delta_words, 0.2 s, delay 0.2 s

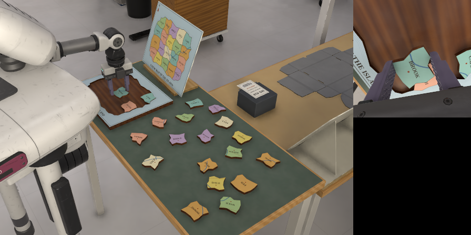R -231 908 1320, 0 100 0, 89 0 46, 53. Base. Camera 973, 0 62 78, 100 1 0

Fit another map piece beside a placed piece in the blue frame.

R left 1 down 21 away 1 tipaway 0 close 10 B500500500
